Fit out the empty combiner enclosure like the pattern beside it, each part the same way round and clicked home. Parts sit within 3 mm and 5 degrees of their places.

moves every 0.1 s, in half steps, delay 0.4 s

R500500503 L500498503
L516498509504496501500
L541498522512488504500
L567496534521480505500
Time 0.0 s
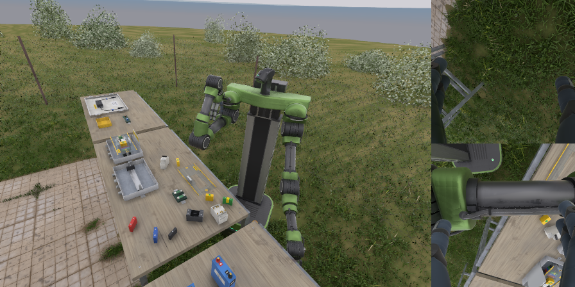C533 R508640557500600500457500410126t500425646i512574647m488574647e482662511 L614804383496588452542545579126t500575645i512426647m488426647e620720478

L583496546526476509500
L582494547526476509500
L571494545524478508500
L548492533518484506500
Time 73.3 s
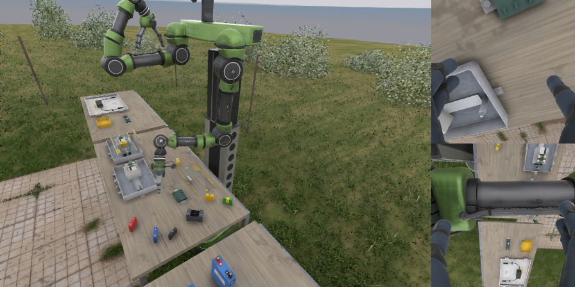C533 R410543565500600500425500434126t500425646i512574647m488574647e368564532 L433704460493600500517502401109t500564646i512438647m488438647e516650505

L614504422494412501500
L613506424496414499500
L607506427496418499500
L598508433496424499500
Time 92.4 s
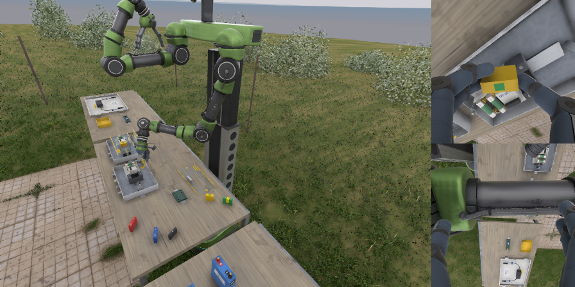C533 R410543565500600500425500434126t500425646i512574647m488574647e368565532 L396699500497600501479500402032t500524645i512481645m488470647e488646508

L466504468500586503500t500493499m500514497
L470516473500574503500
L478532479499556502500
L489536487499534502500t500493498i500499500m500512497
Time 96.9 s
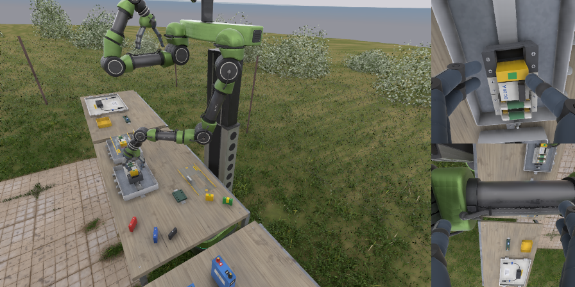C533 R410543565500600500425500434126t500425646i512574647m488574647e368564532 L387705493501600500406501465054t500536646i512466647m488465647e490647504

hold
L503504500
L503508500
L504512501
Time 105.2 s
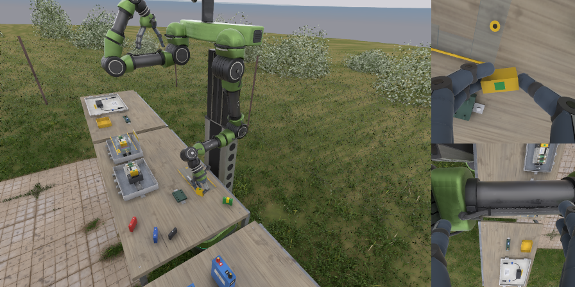C533 R410543565500600500425500434126t500425646i512574647m488574647e368565532 L483713462509599510562502422032t500525644i512481645m488470647e537647520

L357480537500592503500
L351480538500590503500
L346482538502588501500
L341480538502586501500
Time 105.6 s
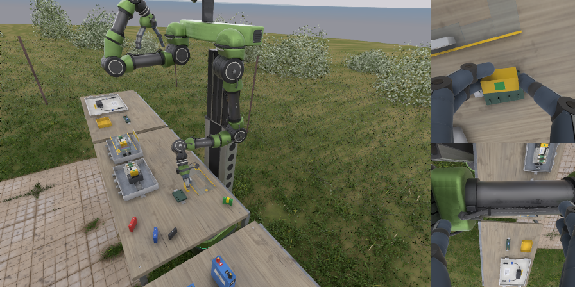C533 R410543565500600500425500434126t500425646i512574647m488574647e368565531 L465710466513599505520502402032t500525644i512481645m488470647e536648513

L340482539502584501500
L340482539500580503500
L341482538500576503500
L342484536500574503500
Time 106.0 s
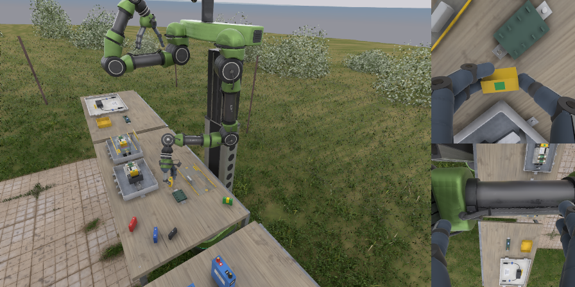C533 R410543565500600500425500434126t500425646i512574647m488574647e368565531 L440707472514599498469503405032t500525644i512481645m488470647e525650507

L348486535500568503500
L360490532502562501500
L385498525503550502500
L415504518503538502500
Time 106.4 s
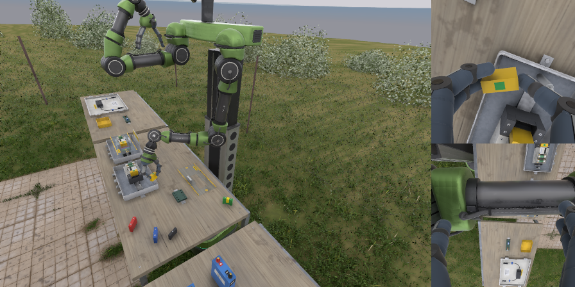C533 R410543565500600500425500434126t500425646i512574647m488574647e368565531 L410704480512599492426503433032t500525644i512481645m488470647e503649504

L451506509
L480502503500510503500
L496500499
hold
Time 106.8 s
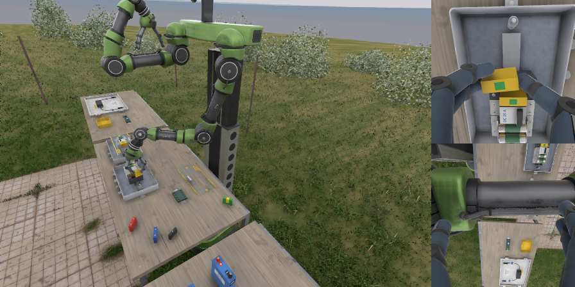C533 R410543565500600500425500434126t500425646i512574647m488574647e368565532 L389704485509599489409504460032t500525644i512481645m488470647e487646503

hold
hold
hold
hold
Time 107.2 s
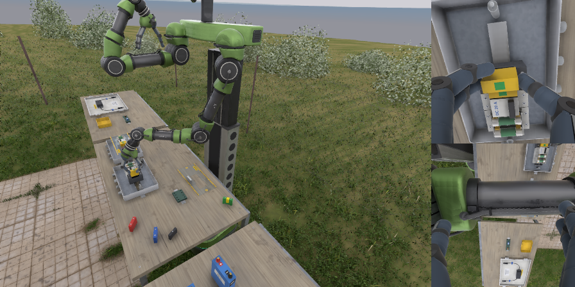C533 R410543565500600500425500434126t500425646i512574647m488574647e368564532 L386704485508599489407503464032t500525644i512481645m488470647e484645503

hold
hold
hold
L502500504501502498500
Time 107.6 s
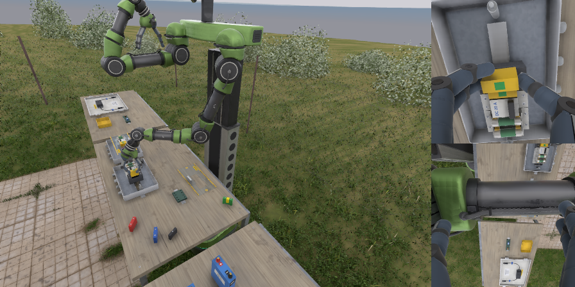C533 R410543565500600500425500434126t500425646i512574647m488574647e368565532 L386704485507599489407503464032t500525644i512481645m488470647e484645503

L500502507504504495500
L499506509504504495500
L498508506
L501512506501502498500
L500512503
L502512501
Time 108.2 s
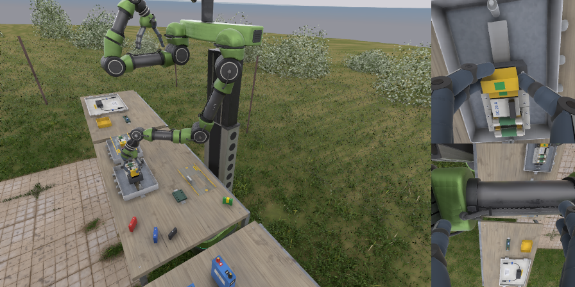C533 R410543565500600500425500434126t500425646i512574647m488574647e368565532 L385704486509599490407505465032t500525644i512481645m488470647e484645503

L502512501
L503514500
L503514500
L503514500t500493499m500515496
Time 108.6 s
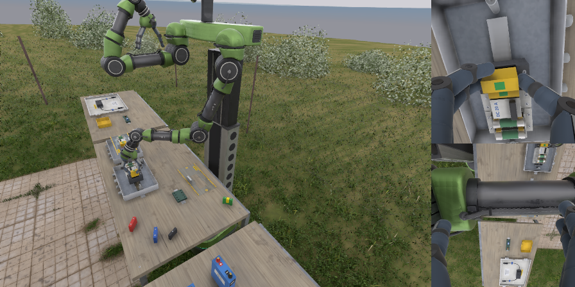C533 R410543565500600500425500434126t500425646i512574647m488574647e368565532 L385707486510599491406506466032t500525644i512481645m488470647e482644503

L503512500
hold
hold
hold
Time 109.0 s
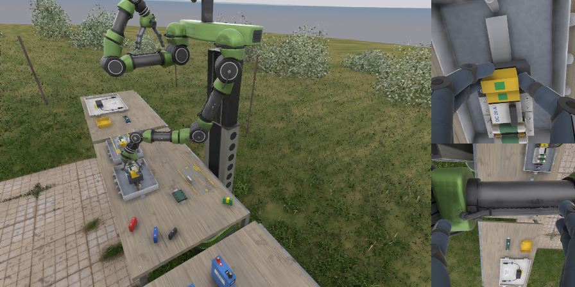C533 R410543565500600500425500434126t500425646i512574647m488574647e368564532 L385709486510599491406506466032t500525644i512481645m488470647e482644503

L504498501t500494499m500509498
L506498502t500498500m500503500
Lt500501500i500499500m500499500
L505498504t500502500i500497500m500498500
L503490502t500503499i500496500m500497499
L504482501t500505500i500494501m500496500
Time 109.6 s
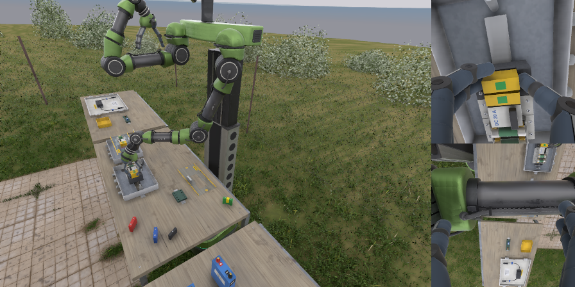C533 R410543565500600500425500434126t500425646i512574647m488574647e368565532 L385711486510599491406506466033t500526645i512481645m488471646e482644503

L503472500t500508500i500488501m500494500
L506468502502500501500i500489501m500497500
L519470509505498506500t500504500i500491501m500499500
L535480516510496510500i500495501
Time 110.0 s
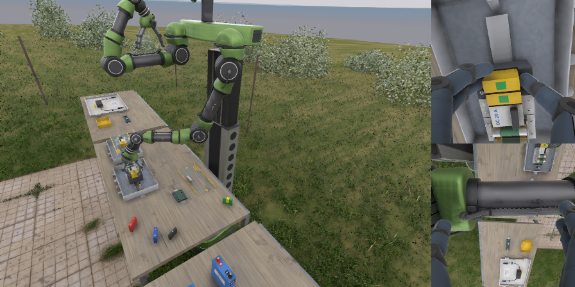C533 R410543565500600500425500434126t500425646i512574647m488574647e368565532 L385710487510599491406506466038t500529645i512478645m488468646e483644503

L548492523514496515500
L550498524515496516500
L537500517i500499500
L520500510
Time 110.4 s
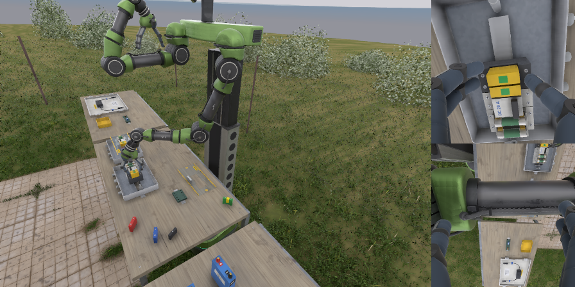C533 R410543565500600500425500434126t500425646i512574647m488574647e368565532 L386705488508599492406505465053t500536645i512467646m488464646e487646503

hold
hold
hold
hold
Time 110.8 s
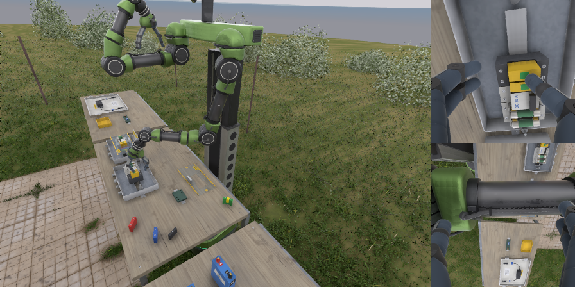C533 R410543565500600500425500434126t500425646i512574647m488574647e368565532 L393705491500600500407500464054t500536645i512466647m488465646e496648504

L504500501
L504504501
L504508501
L503512500
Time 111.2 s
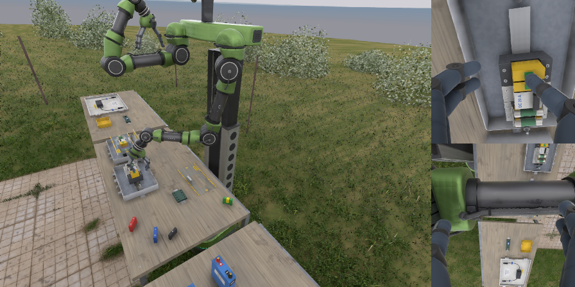C533 R410543565500600500425500434126t500425646i512574647m488574647e368565532 L393705491500600500407500464054t500536645i512465647m488465646e496648504

L503512500501502498500
L506512499
L507516500502500497500
L510520500502500494500
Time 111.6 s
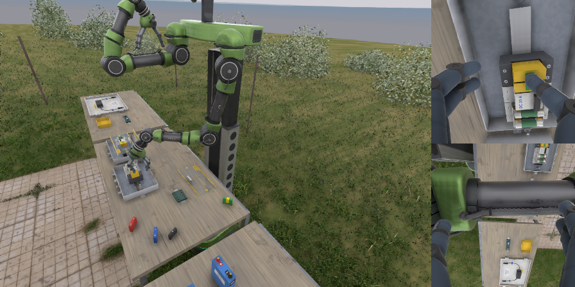C533 R410543565500600500425500434126t500425646i512574647m488574647e368565532 L394706491500600500407500464054t500536645i512465647m488465646e496648504

L512524501503500492500
L514528501503500490500t500501501
L514532501
L516536502504500488500t500500502
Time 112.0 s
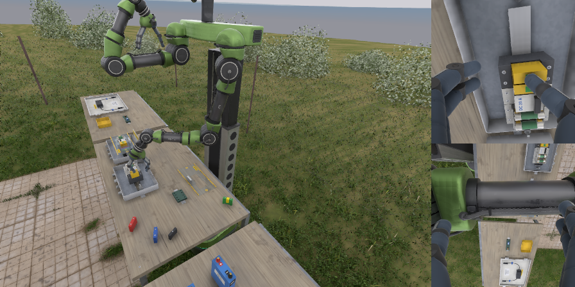C533 R410543565500600500425500434126t500425646i512574647m488574647e368565532 L393707491500600500407500464053t500536645i512465647m488465646e496648504

L517538500
L519544501505500486500
L522548501505500484500
R500500497 L500500500500500500500t500502503
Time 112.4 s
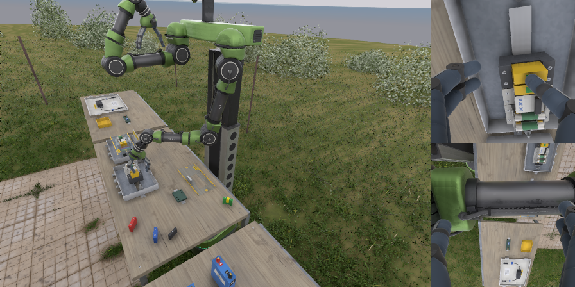C533 R410543565500600500425500434126t500425646i512574647m488574647e368565532 L393707491500600500407500464053t500536644i512465647m488465646e496648504

hold
hold
hold
L503504500t500505501
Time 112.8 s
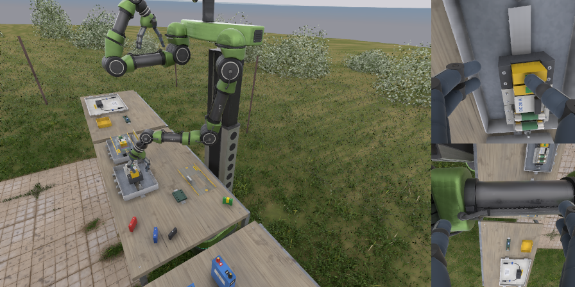C533 R411543565500600500425500434126t500425646i512574647m488574647e368565532 L393707491500600500407500464053t500535644i512465647m488465646e496648503

Lt500506501
Lt500505501i500501500m500502500
L506498482501494498500t500514500i500493500m500493500
L511488454501484498500t500525499i500484500m500485500
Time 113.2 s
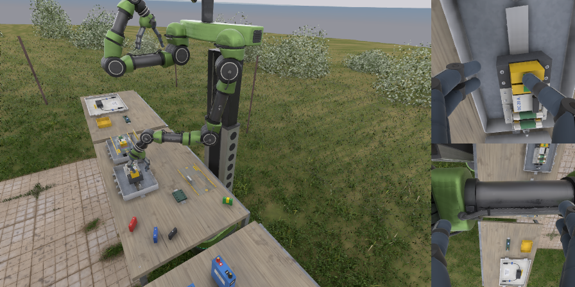C533 R410543564500600500425500434126t500425646i512574647m488574647e368565531 L393707491498600500407498464050t500533646i512465647m488465646e497648504

L517482416500472500500t500535496i500477500m500477500
L524482386500460500500t500528497i500474500m500474500
L529488365498454499500t500516499i500479500m500479500
L532492358498450499500t500505501i500487499m500486499
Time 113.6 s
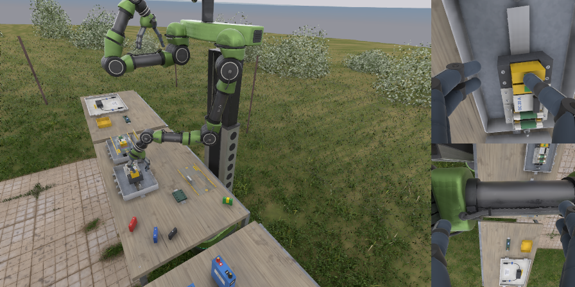C533 R410543565500600500425500434126t500425646i512574647m488574647e368565531 L393707491499600500407499464054t500536647i512464647m488464646e496648504

L533496353498450499500
L533498353498450499500
L531500352498450499500i500499500
L530500354498450499500
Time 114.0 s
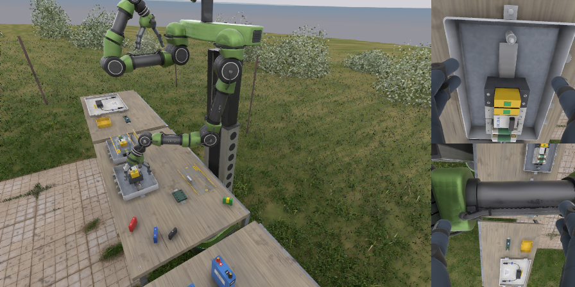C533 R410543565500600500425500434126t500425646i512574647m488574647e368565531 L396704474499600500416500446118t500571644i512436647m488436647e496648501

L530502354498452499500
L532504355498454499500
L531506359498456499500
L528508370498460499500
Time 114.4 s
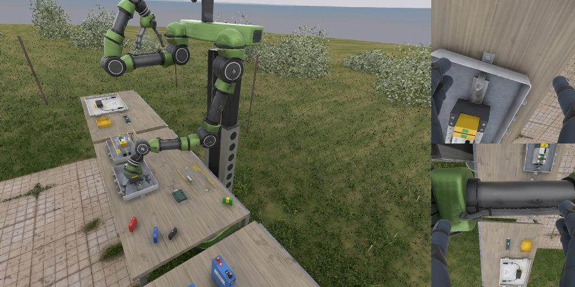C533 R410543565500600500425500434126t500425646i512574647m488574647e368565531 L401704449500600500435500424124t500572645i512431646m488430646e493647495

L523514393500468500500
L519520420500476500500
L512518449498486499500
L508510476497492500500
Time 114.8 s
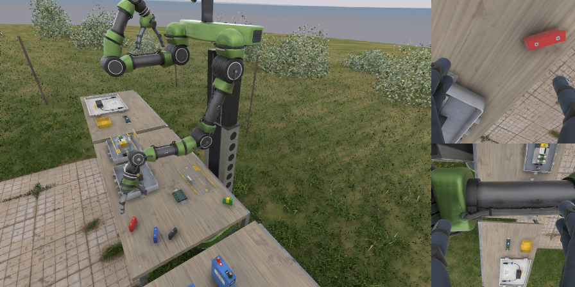C533 R410543565500600500425500434126t500425646i512574647m488574647e368565532 L406705425500600500458501409124t500571645i512430647m488430646e487644486

hold
L503500500
hold
hold
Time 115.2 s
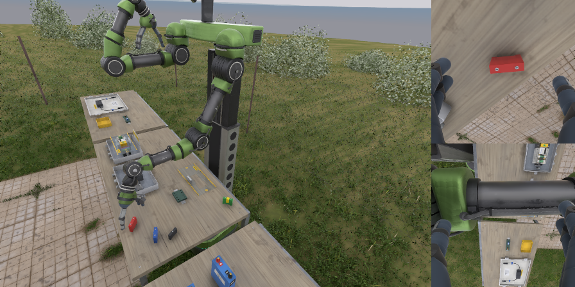C533 R410543564500600500425500434126t500425646i512574647m488574647e368565532 L409708409501600501473501404124t500571645i512430647m488430646e481639478

L502520501t500495500i500505500m500506500
L502542501t500488500i500512500m500513500
L502554501t500488500i500512500m500513500
L500552503t500489500i500511500m500512500
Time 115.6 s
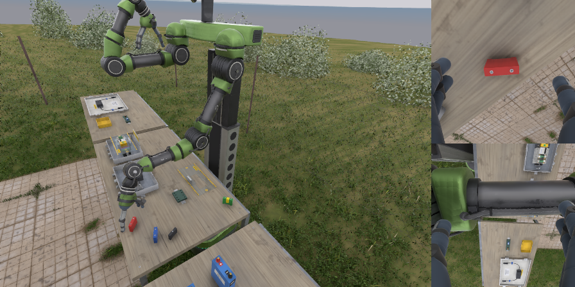C533 R410543565500600500425500434126t500425646i512574647m488574647e368564531 L409709408500600500474500403124t500571645i512430647m488430646e481639478

L500540503t500489500i500511500m500513500
L502498501t500489500i500512500m500513500
Lt500489500i500511500m500512500
Lt500489500i500512500m500512500
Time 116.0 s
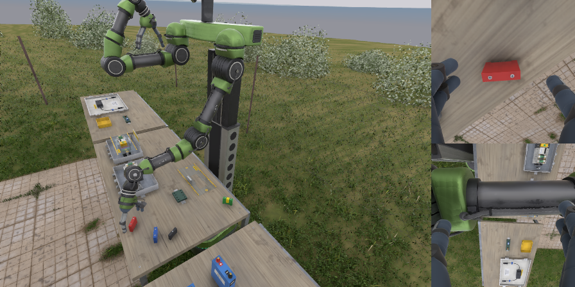C533 R410543565500600500425500434126t500425646i512574647m488574647e368565531 L409715408500600500474500403101t500560646i512442647m488442646e480638477

Lt500489500i500512500m500512500
Lt500488500i500512500m500511500
Lt500490500i500505500m500505500
Lt500495500i500505500m500504500
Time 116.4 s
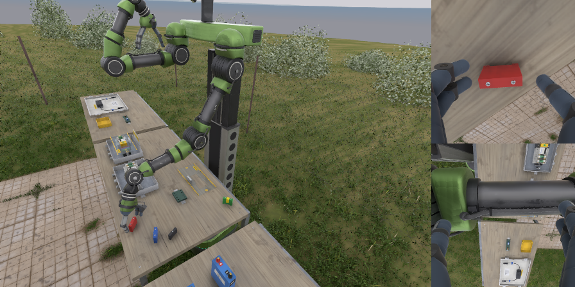C533 R410543565500600500425500434126t500425646i512574647m488574647e368564531 L409717408500600500474500403077t500549646i512453647m488455646e480638476

Li500502500m500502500
Lt500495499i500506499m500505499
Lm500505499
L503494502t500501500i500498500m500499500
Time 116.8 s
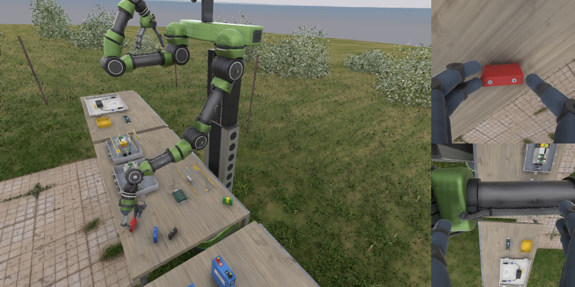C533 R410543565500600500425500434126t500425646i512574647m488574647e368565531 L409716408500600500474500403051t500535646i512466647m488467647e480638477

L503490502t500512501i500488501m500488501
L503482502t500518501i500482501m500482501
L502474501t500515500i500485500
L502468501
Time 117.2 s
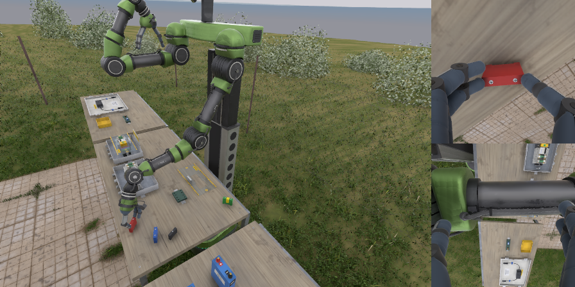C533 R410543565500600500425500434126t500425646i512574647m488574647e368565531 L409716408500600500474500403043t500531645i512470646m488470646e480638477

L502464501
L503462502
L503464502
L502474501
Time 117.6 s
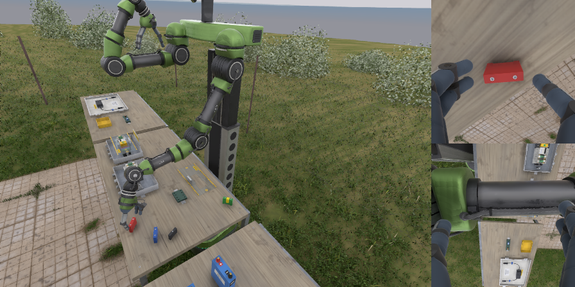C533 R410543565500600500425500434126t500425646i512574647m488574647e368565531 L409713408500600500474500403076t500547646i512454647m488454647e480639477

L502486501
hold
hold
Lt500501500i500499500m500498500
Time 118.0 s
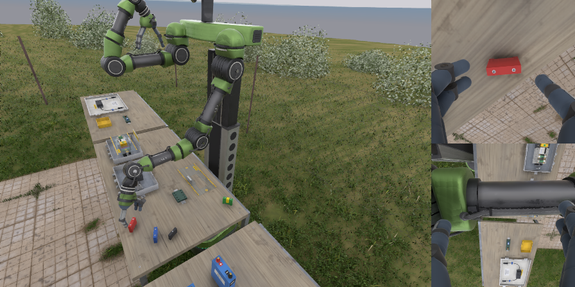C533 R410543565500600500425500434126t500425646i512574647m488574647e368565531 L409707408500600500474500403079t500549646i512452647m488453647e482639478

L502506501t500510500i500490500m500490500
L502514501t500518500i500482500m500482500
L502514501t500520500i500480500m500480500
Lm500486499
hold
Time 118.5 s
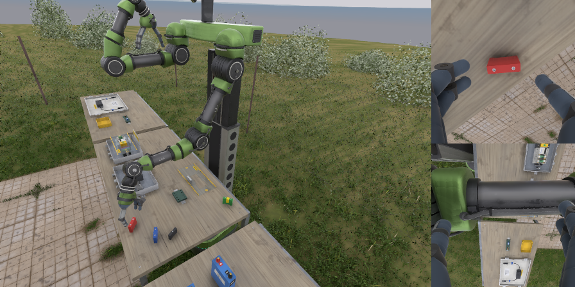C533 R410543565500600500425500434126t500425646i512574647m488574647e368565531 L409706408500600500474500403081t500549646i512452647m488452647e482639478

hold
hold
hold
hold
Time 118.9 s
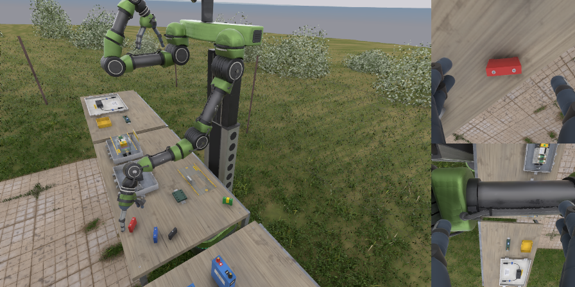C533 R410543565500600500425500434126t500425646i512574647m488574647e368565531 L409709408500600500474500403122t500570646i512431647m488431647e481639478

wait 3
L502520501502500501500t500492500i500508500m500509500
L501540498t500489500i500512500m500512500
L501554498t500489500i500511500m500512500
L500550497t500490500i500510500m500511500
L501540498t500490500i500511500m500512500
L501528498499500502500t500490500i500511500m500512500
L502514501t500490500i500511500m500512500
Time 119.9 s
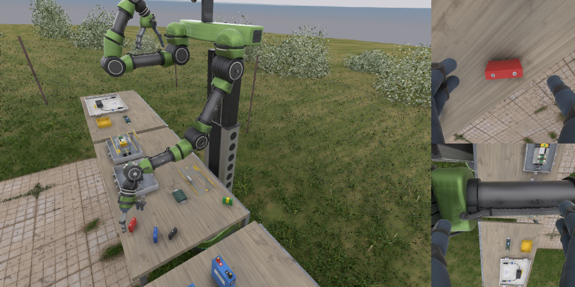C533 R410543565500600500425500434126t500425646i512574647m488574647e368565531 L409713408500600501474501403106t500563646i512439647m488440647e481639477

Lt500490500i500511500m500512500
Lt500489500i500511500m500512500
Lt500489500i500511500m500511500
Lt500489500i500510500m500505500
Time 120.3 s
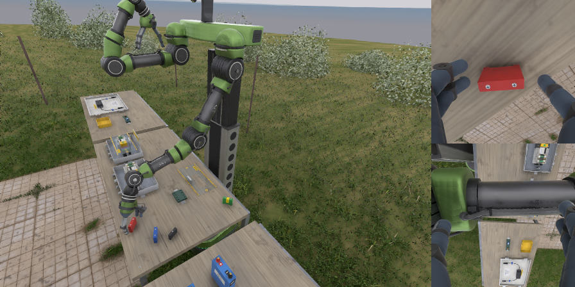C533 R410543565500600500425500434126t500425646i512574647m488574647e368565531 L409719407500600501474501403081t500551646i512451647m488453647e479637475

Lt500495500i500505500m500505500
Lt500499499i500501499m500501499
Lt500496499i500502499m500506499
Lt500491498i500505499m500509499
